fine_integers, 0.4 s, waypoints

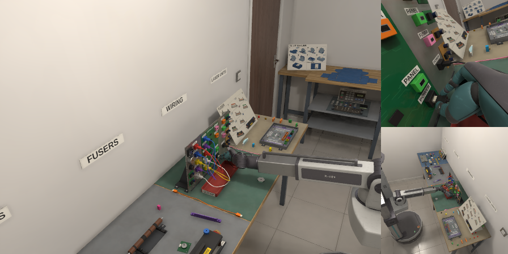R 846 -223 919, 85 -16 -50, -20 -98 -2, 0, tips 14 34 122, 16 61 122, 7 33 73, -8 30 66, -17 30 59. Base. Camera 428 1257 1964, 34 -81 -47, -93 -35 -6
84608,-22322,91879,26376,-2731,15242,0,1380,3446,12230,1597,6053,12194,719,3287,7258,-811,2955,6587,-1718,3043,5870,0,0,0

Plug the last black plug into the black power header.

84841,-22322,91974,26562,-2366,15177,50,1652,4652,11923,1797,5154,11994,719,3288,7154,-875,2982,6412,-1601,3060,5997,-6,-12,0
